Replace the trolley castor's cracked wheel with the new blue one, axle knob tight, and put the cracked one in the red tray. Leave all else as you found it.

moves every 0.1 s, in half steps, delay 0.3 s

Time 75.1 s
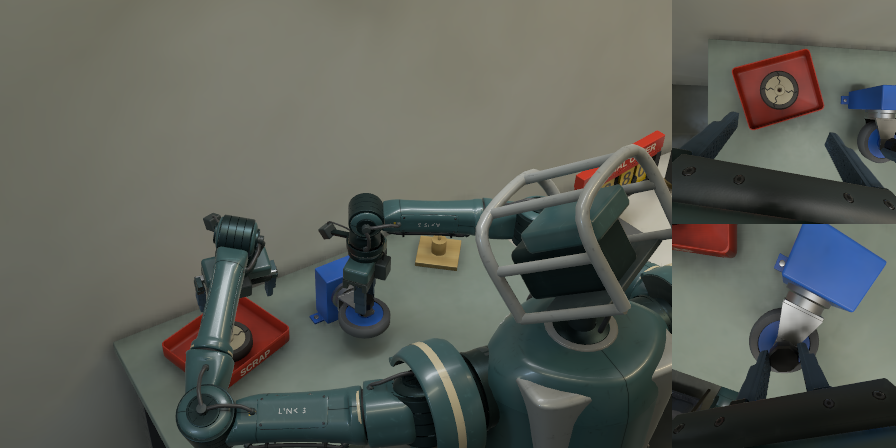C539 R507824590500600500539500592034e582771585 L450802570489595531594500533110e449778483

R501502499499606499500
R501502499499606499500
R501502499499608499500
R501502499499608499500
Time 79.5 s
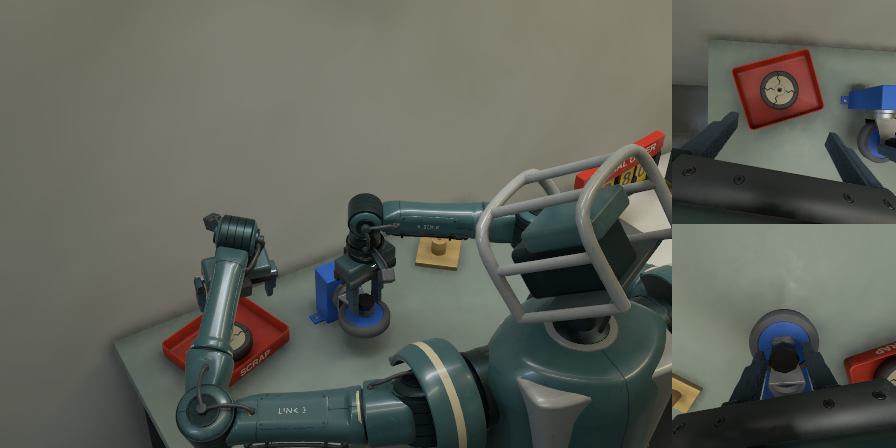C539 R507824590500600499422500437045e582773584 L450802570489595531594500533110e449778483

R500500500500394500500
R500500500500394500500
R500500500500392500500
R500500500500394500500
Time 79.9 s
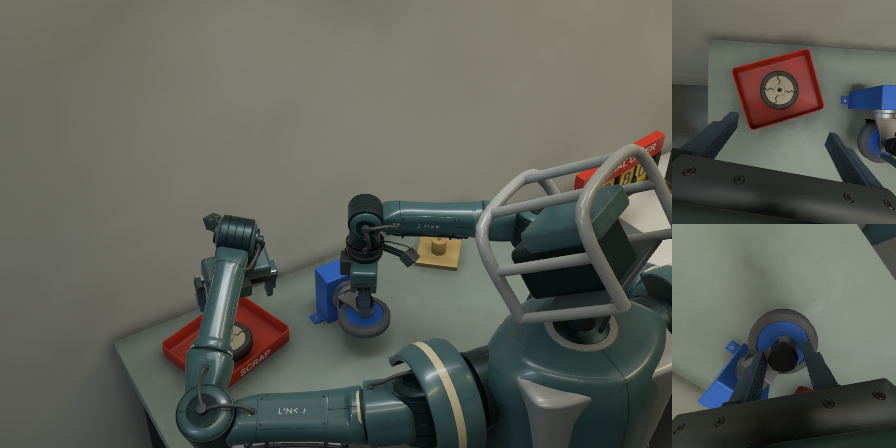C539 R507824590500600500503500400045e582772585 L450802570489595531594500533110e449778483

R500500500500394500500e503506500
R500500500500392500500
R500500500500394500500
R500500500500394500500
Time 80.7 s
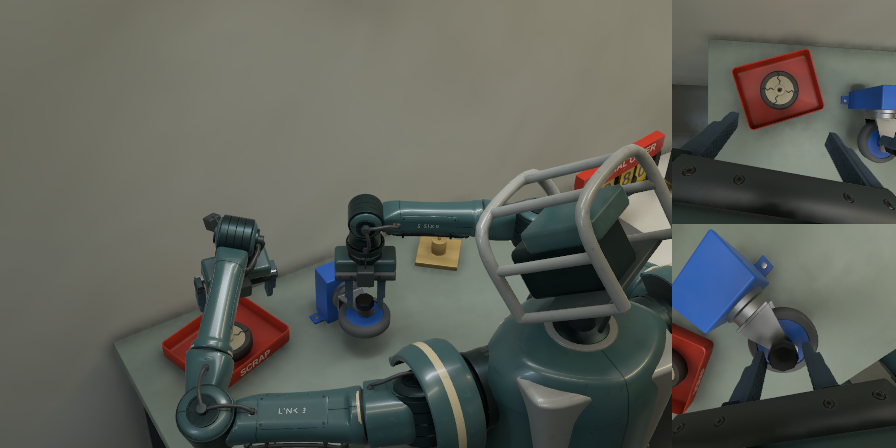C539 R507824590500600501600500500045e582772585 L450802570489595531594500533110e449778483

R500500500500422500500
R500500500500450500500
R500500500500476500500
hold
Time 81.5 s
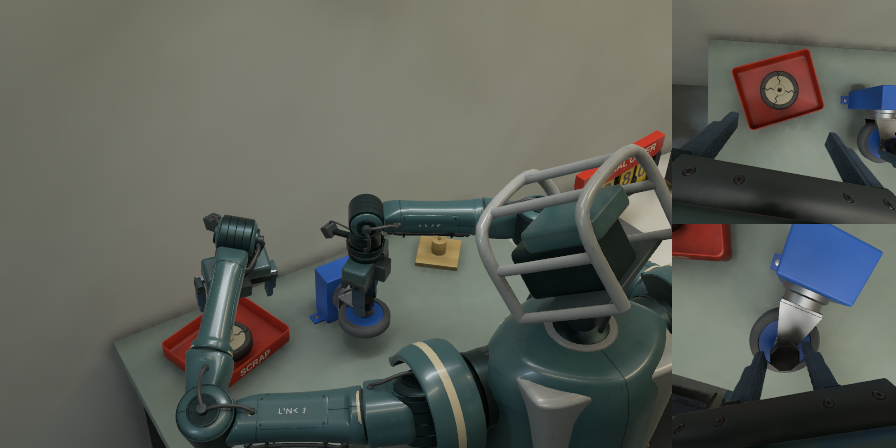C539 R507824590500600500542500591045e582771585 L450802570489595531594500533110e449778483

R500500500500588500500
R500500500500604500500
R500500500500608500500
R500500500500608500500
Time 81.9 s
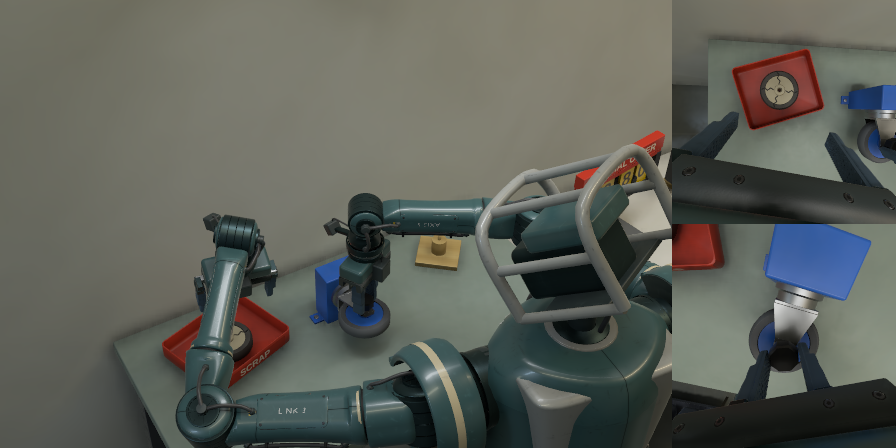C539 R507824590500600500558500581035e582771585 L450802570489595531594500533110e449778483

R500500500501606499500
R501500499500606500500e497510500
R501500499500606500500
R501500499500606497500
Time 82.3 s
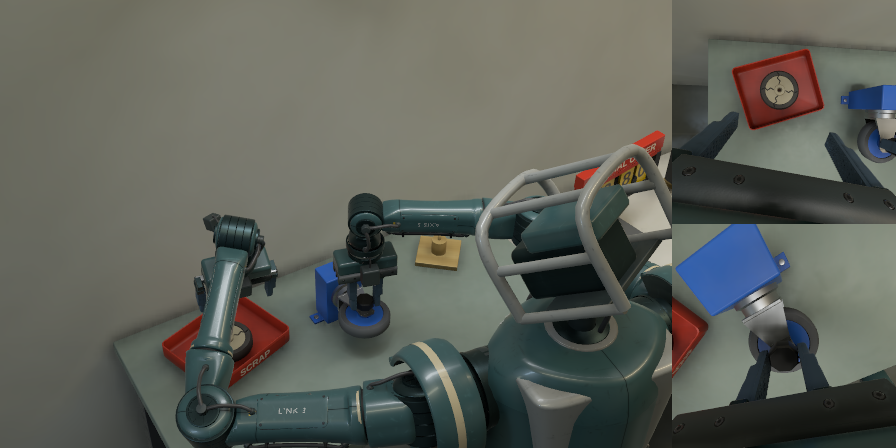C539 R507824590500600500599500514034e582771585 L450802570489595531594500533110e449778483

R501500499499606499500
R501500499500608500500
R501500499499606499500
R501500499499606499500
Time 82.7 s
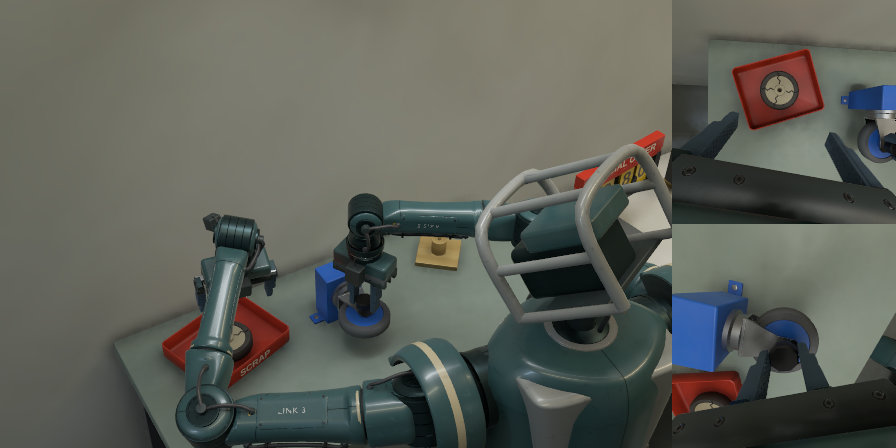C539 R507824590500600500579500438034e582773585 L450802570489595531594500533110e449778483

R501500499499608499500
R501500499499606499500
R503500497499606499500
R503500497499606499500
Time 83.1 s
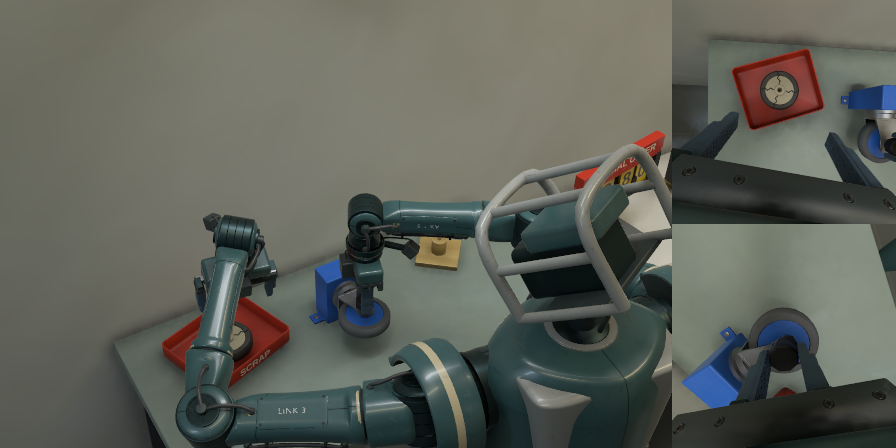C539 R507824590500600500508500400034e582773585 L450802570489595531594500533110e449778483

R503498497499606499500
R503498497499608499500
R501498496499608499500
R500498497499606501500e500510500
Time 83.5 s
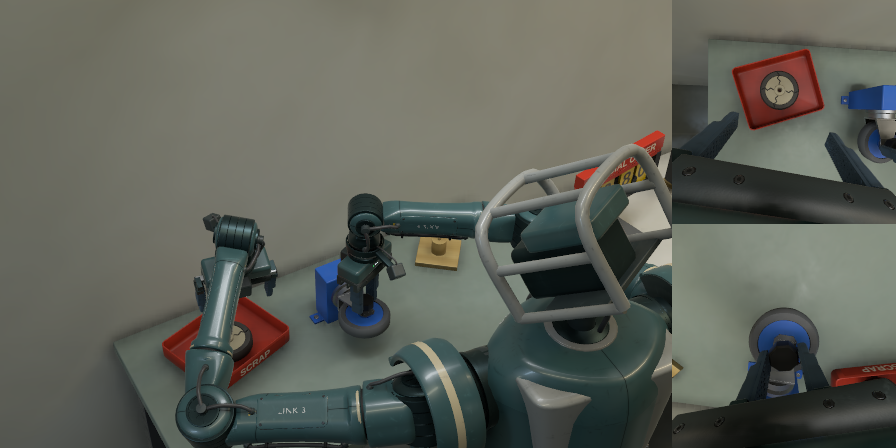C539 R507824590500600500433500426034e582773585 L450802570490595531594500533110e449778483

R500498497499604501500
R500498497499606501500
R500498497499608501500
R500498497500608500500
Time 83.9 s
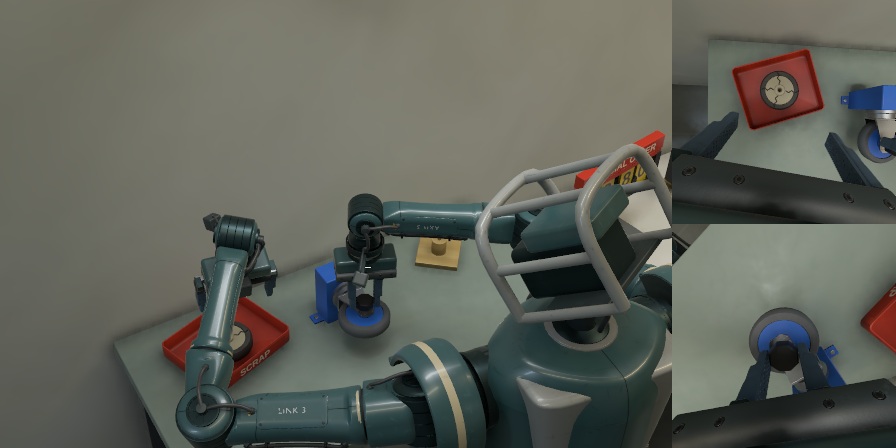C539 R507824590500600500400500498034e582774584 L450802570490595531594500533110e449778483

R500498497500602500500
R500498497499576501500
R500498497500550500500
R500498497500524500500
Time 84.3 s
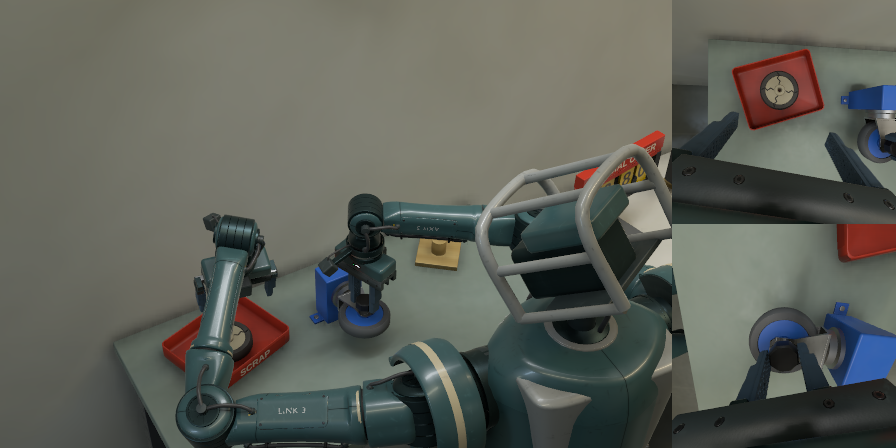C539 R507824590500600500430500572034e582775584 L450802570489595531594500533110e449778483

hold
hold
R500498497500496500511
R500500497500486500500
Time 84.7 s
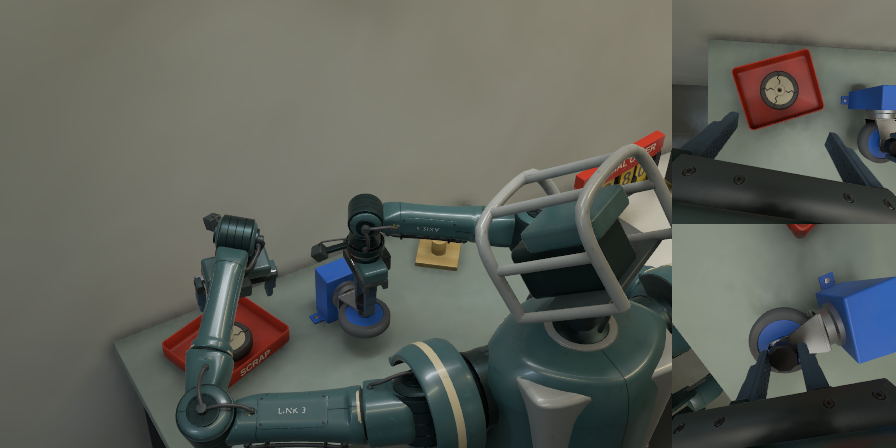C539 R507824590500600500465500594034e582776584 L450802570489595531594500533110e449778483

R499500499500448500500
R499500501500412500500
R500500500500396500500
R501500501499394501500
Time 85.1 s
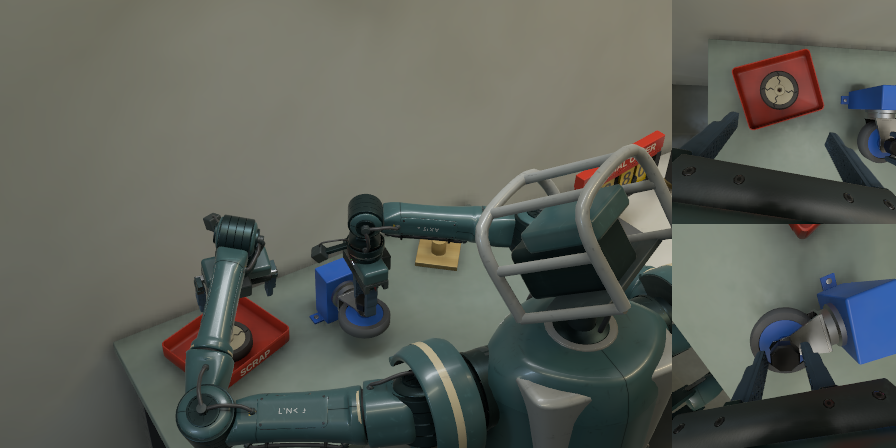C539 R507824590500600500461500592045e582776584 L450802570489595531594500533110e449778483

R501500501499394501500
R500500500500394500500
R499500499500394500500
R500500500500394500500
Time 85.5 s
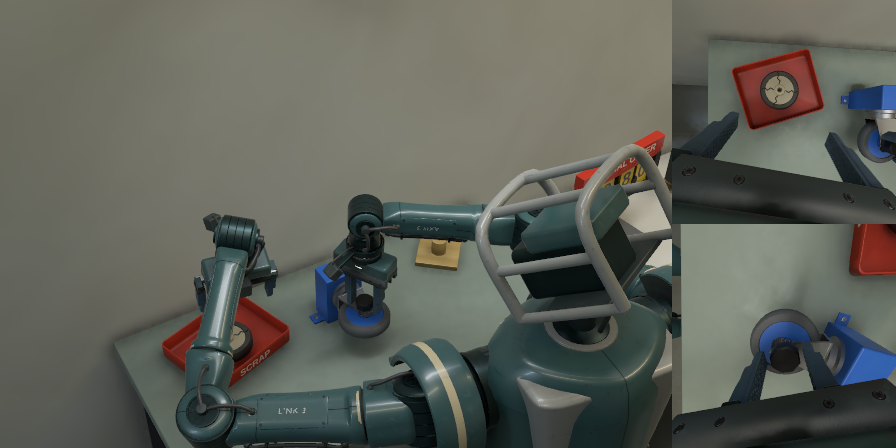C539 R507824590500600500409500542045e582775584 L450802570489595531594500533110e449778483

R500500500501392501500
R500500500501394501500
R500500500500394500500
R500500500500394500500e496504499
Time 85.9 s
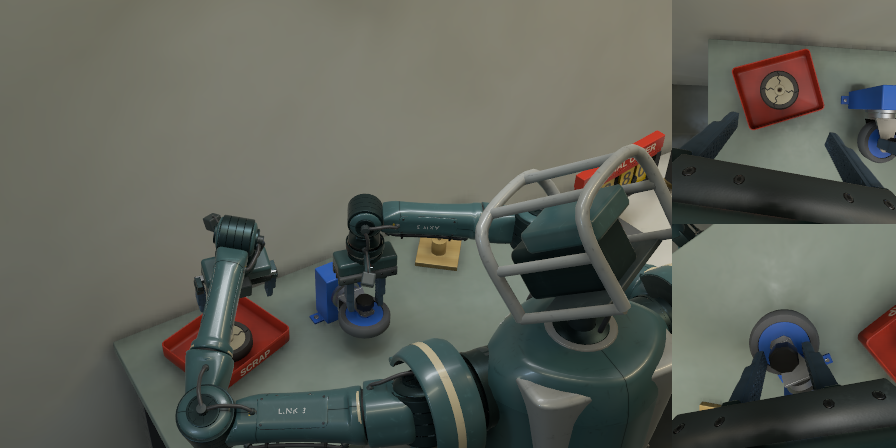C539 R507824590500600500407500462045e582774584 L450802570489595531594500533110e449778483

R500500500500394500500
R500500500500394500500
R500500500500394500500
R500500500500394500500
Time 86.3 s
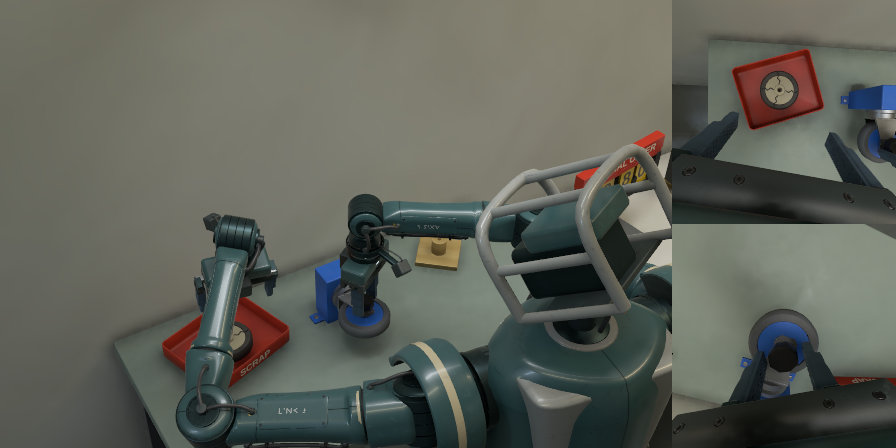C539 R507824590500600500464500407045e582773584 L450802570489595531594500533110e449778483

R500500500500392500500
R500500500500392500500
R500500500500394500500
R500500500500394500500
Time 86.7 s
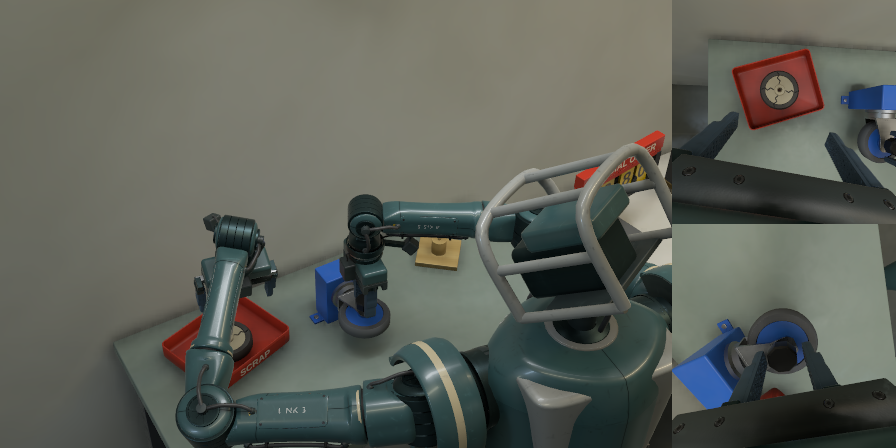C539 R507824590500600500543500410045e582773585 L450802570489595531594500533110e449778483

R500500500499394499500
R501500501500394500500
R500500500500394500500
R500500500500392500500
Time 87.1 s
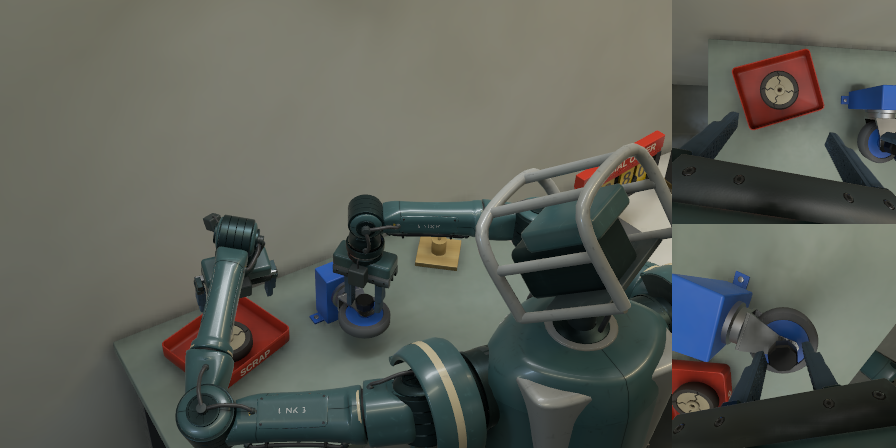C539 R507824590500600500595500470045e582772585 L450802570489595531594500533110e449778483

R500500500500394500500
R500500500500400500500
R500500500500424500500
R500500500500450500500
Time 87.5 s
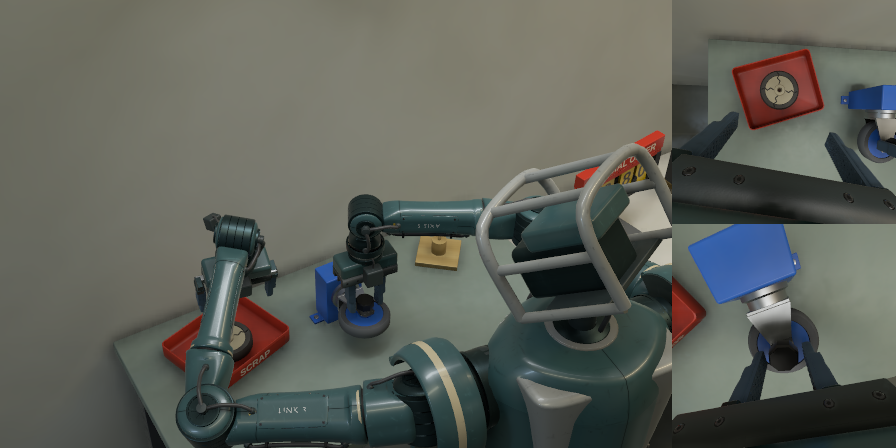C539 R507824590500600500587500550045e582771585 L450802570489595531594500533110e449778483

R500500500500476500500
hold
hold
R499500501500504500478
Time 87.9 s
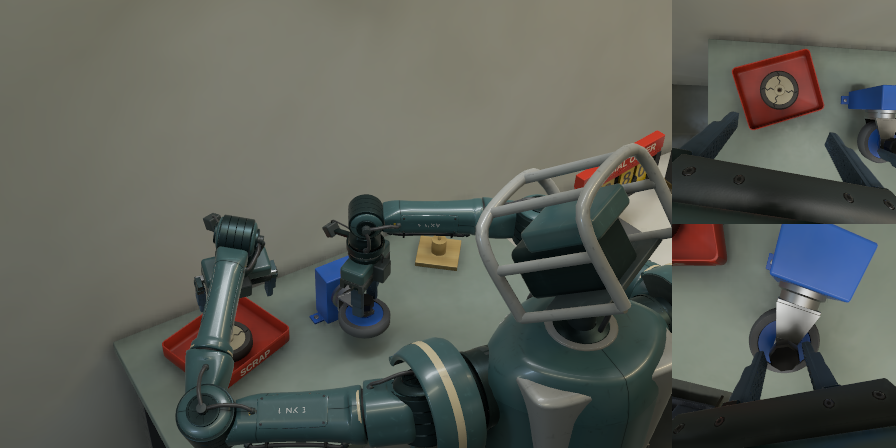C539 R507824590500600500548500588045e582771585 L450802570489595531594500533110e449778483

R500500500500514500500
R500500500500550500500
R501500499500588500500e497506500
R501500499500604500500
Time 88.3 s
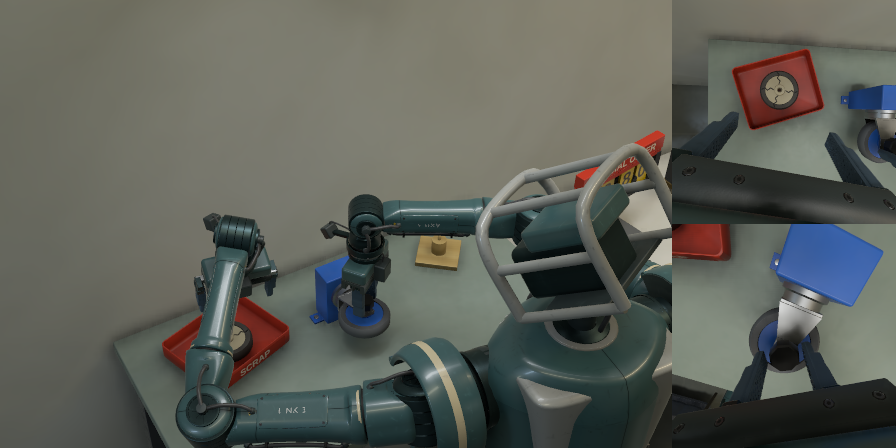C539 R507824590500600500543500590040e582771585 L450802570489595531594500533110e449778483

R501500499500606500500
R501500499500606500500
R501500499500606500500
R501500499500608500500
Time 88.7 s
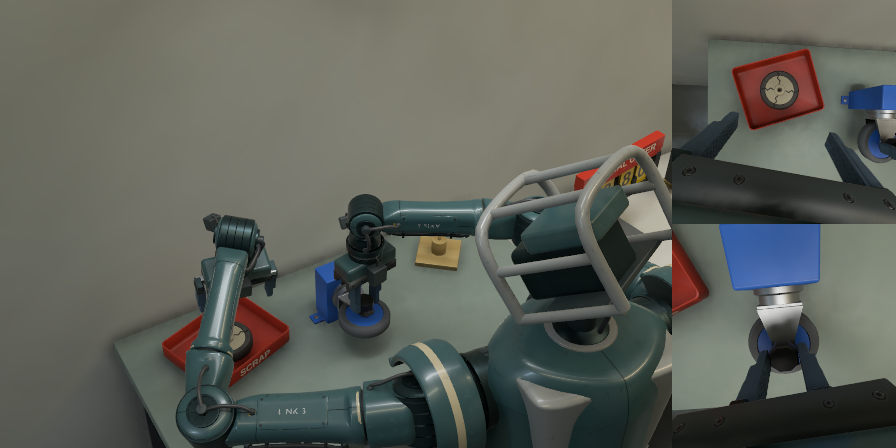C539 R507824590500600500585500553034e582771585 L450802570489595531594500533110e449778484

R501500499500608500500
R501500499500608500500
R501500499500606500500e496510499
R501500499500606500500
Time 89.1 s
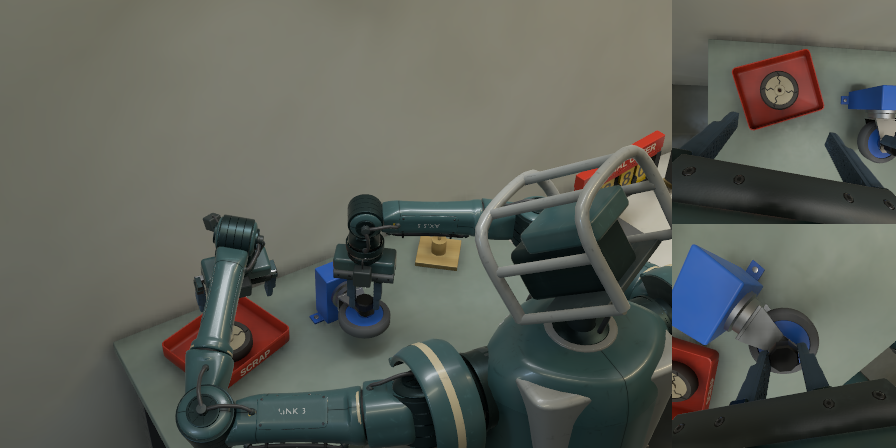C539 R507824590500600500597500475034e582772585 L450802570490595531594500533110e449778484

R501498499500606500500
R501498499500606500500
R501498499500606500500
R501498499500608500500
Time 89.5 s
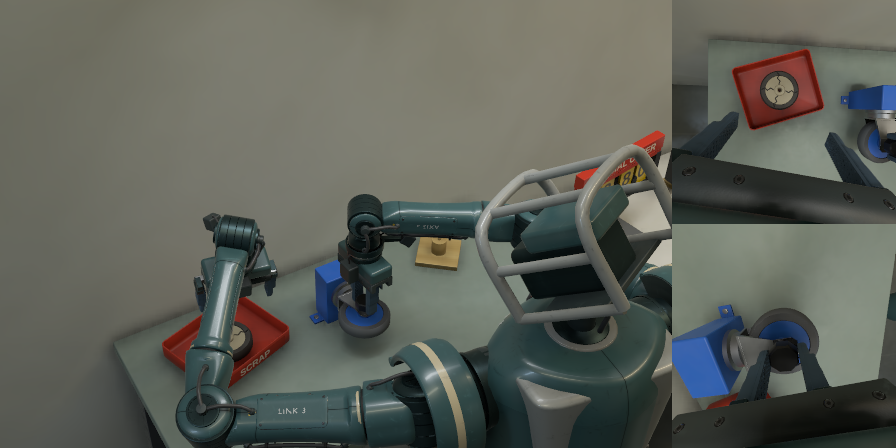C539 R507824590500600500548500412034e582773584 L450802570490595531594500533110e449778484

R501498499500608500500
R501498499500606500500
R501498499500606500500
R501498499500606500500
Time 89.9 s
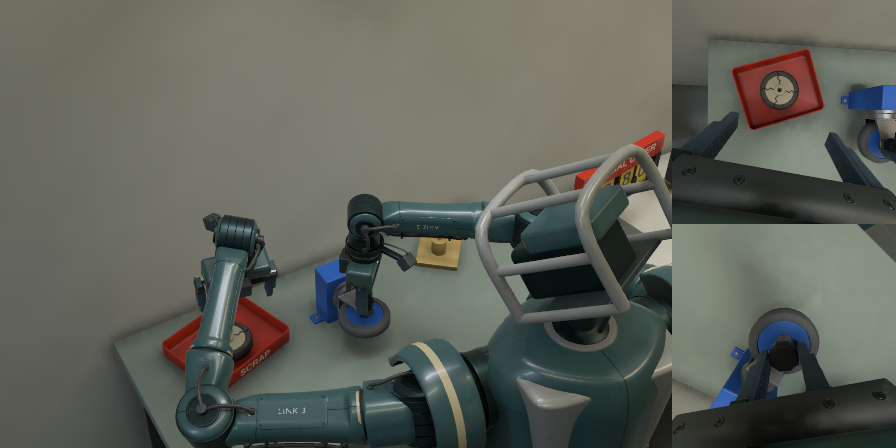C539 R507824590500600500468500405034e582773584 L450802570490595531594500533110e449778484

R500498497500608500500
R500498497500608500500
R500498497500608500500
R500498497500606500500
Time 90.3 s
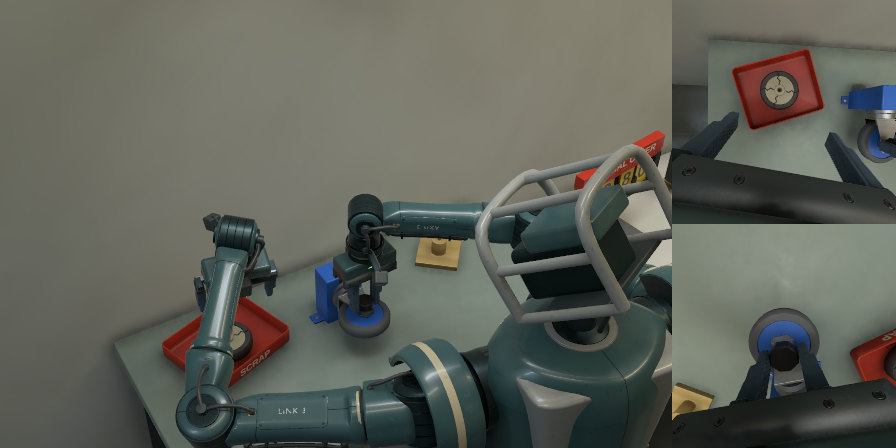C539 R507824590500600500409500458034e582774584 L450802570489595531594500533110e449778484

R500498497500606500500e497512497
R500498497500606500500
R500498497500602500500
R500498497500578500500
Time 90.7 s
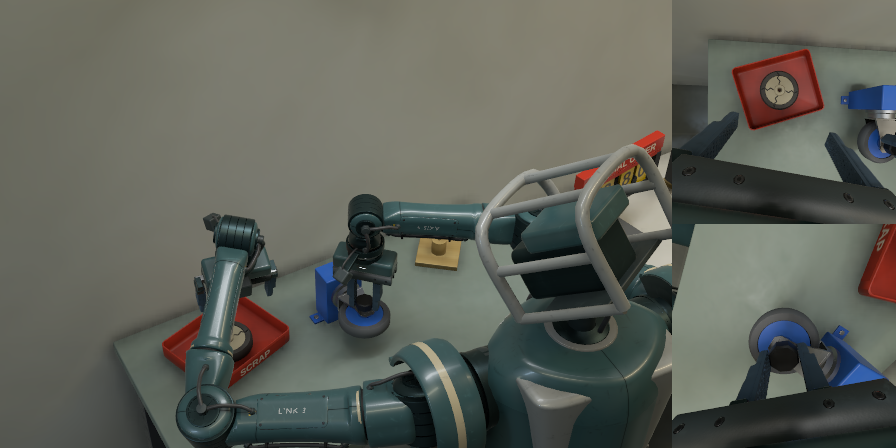C539 R507824590500600500407500538034e582774584 L450802570489595531594500533110e449778484

R500498497500548500500
R500498497500522500500
R500498497500506500500
hold
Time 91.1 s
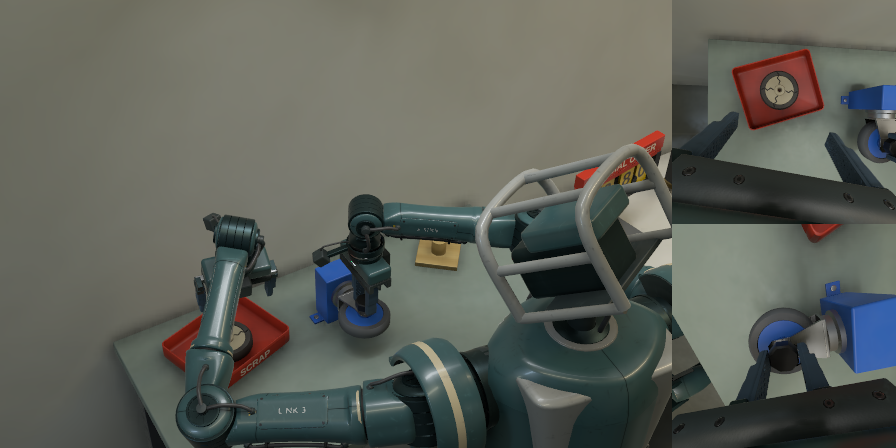C539 R507824590500600500456500590034e582777584 L450802570489595531594500533110e449778483

hold
R500498497500496500511
R500500497500484500500
R500500497500448500500
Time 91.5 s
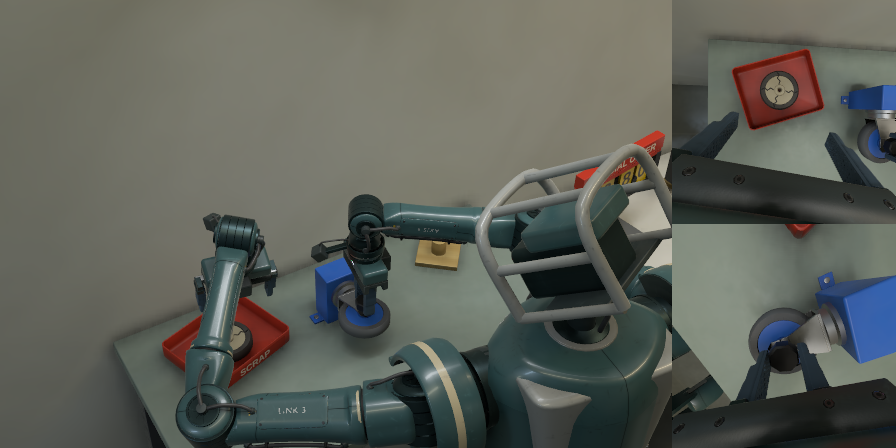C539 R507824590500600500466500594034e582777584 L450802570489595531594500533110e449778483

R500500500500412500500
R500500503500396500500
R500500503500394500500
R500500500500394500500
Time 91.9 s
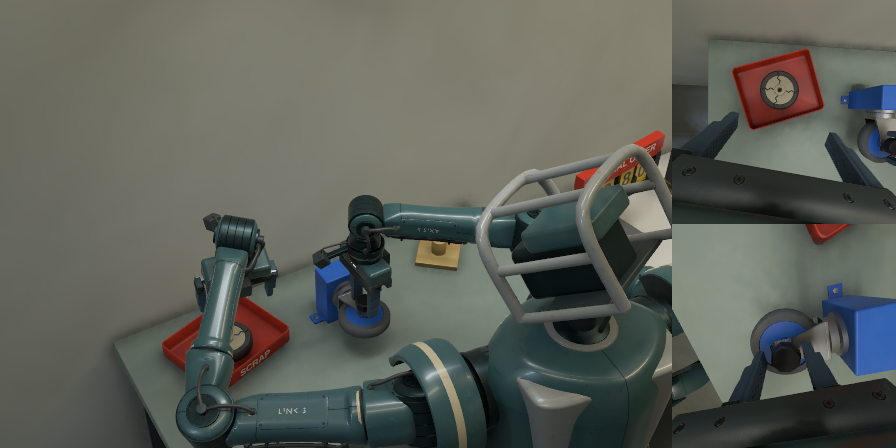C539 R507824590500600500449500586045e582776584 L450802570489595531594500533110e449778483

R500500500500394500500
R500500500500394500500
R500500500500394500500
R500500500500394500500
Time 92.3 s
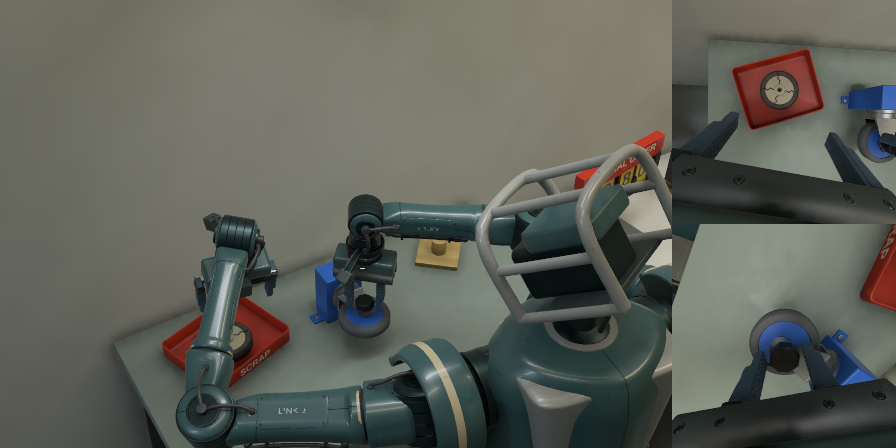C539 R507824590500600500401500512045e582775584 L450802570489595531594500533110e449778483

R500500500500392500500
R500500500499392501500
R500500500499394501500
R500500500500394500500
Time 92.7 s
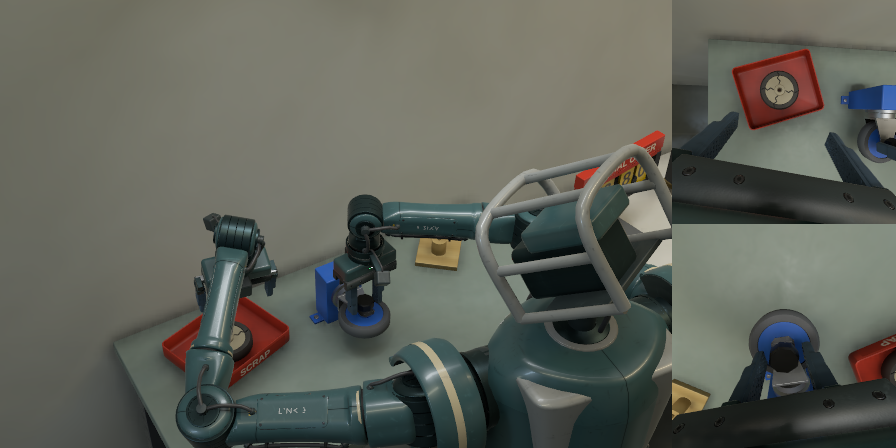C539 R507824590500600500423500436045e582774584 L450802570489595531594500533110e449778483

R500500500500394500500
R500500500500394500500
R500500500500392500500
R500500500500392500500
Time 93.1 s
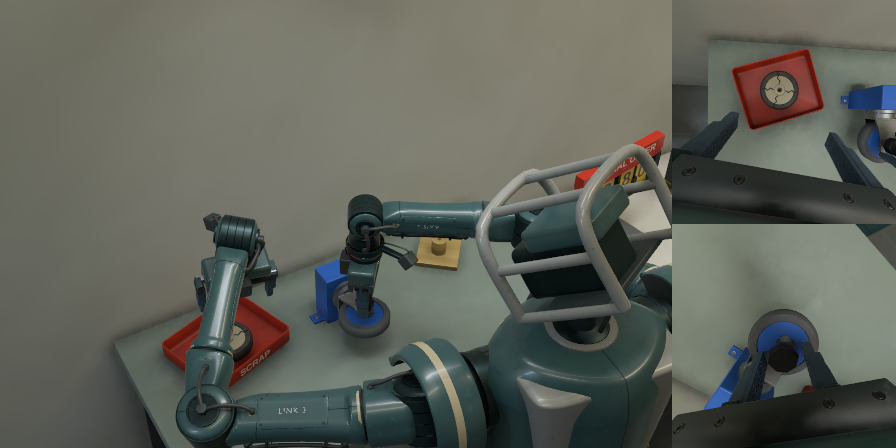C539 R507824590500600500494500400045e582773584 L450802570489595531594500533110e449778483

R500500500500394500500
R500500500499394501500
R500500500499394501500
R501500501500392500500
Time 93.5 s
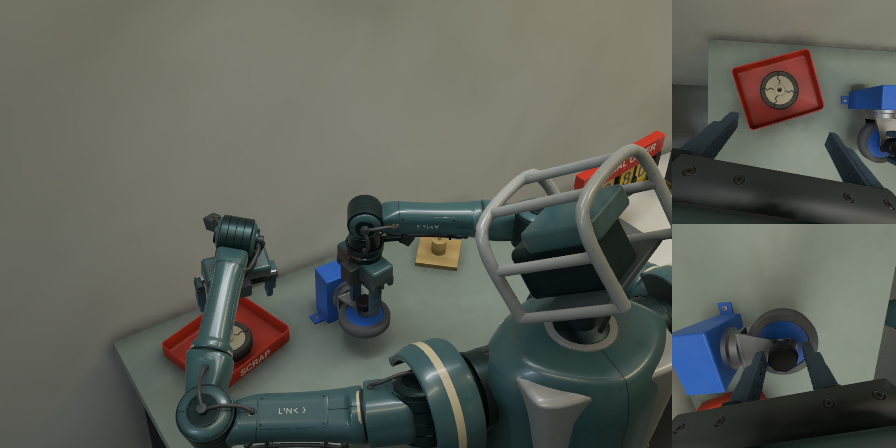C539 R507824590501600500561500421045e582772584 L450802570489595531594500533110e449778483

R500498500500394500500
R500498500500394500500e503504500
R500500500500394500500
R500502500500392500500
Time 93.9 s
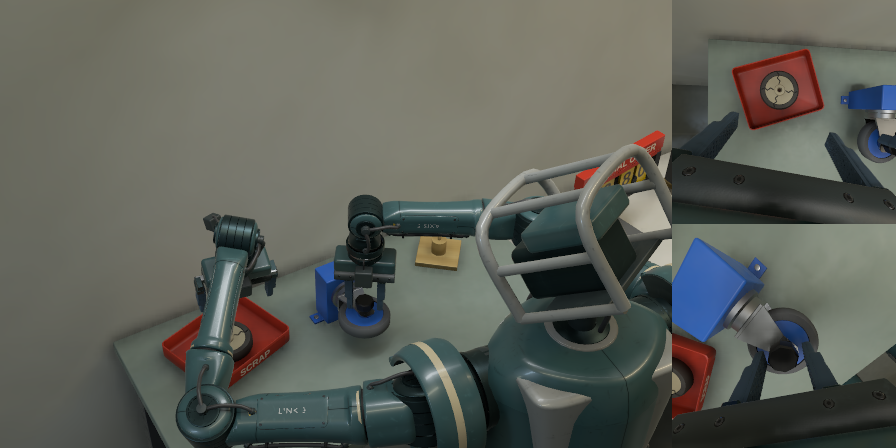C539 R507824590500600500600500501045e582771585 L450802570489595531594500533110e449778483

R500500500500398500500
R500500500500422500500
R500500500500452500500
R500500500500476500500
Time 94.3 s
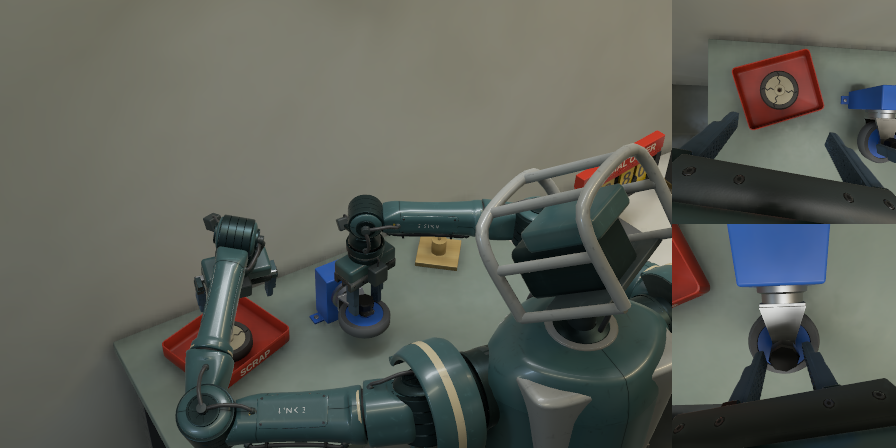C539 R507824590500600500568500573045e582772585 L450802570489595531594500533110e449778483

hold
hold
R500500500500504500478
R500500500500514500500
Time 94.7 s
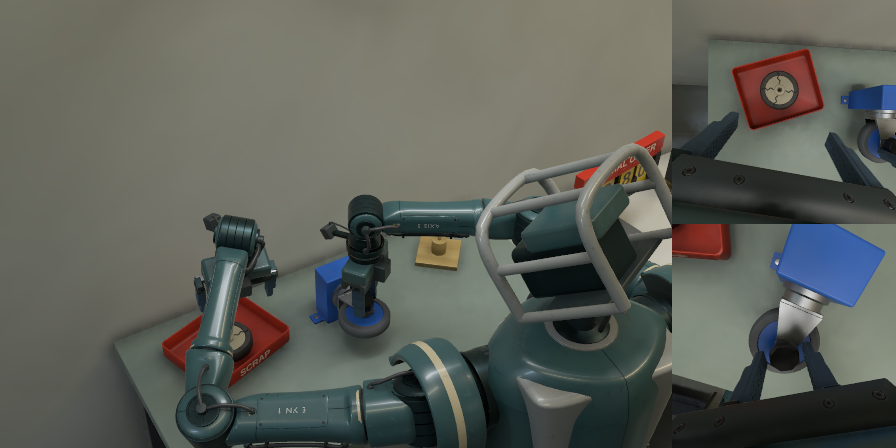C539 R507824590500600500541500591045e582771585 L450802570489595531594500533110e449778483

R500500500500552500500
R499500499500588500500
R500500500500604500500
R500500500500608500500
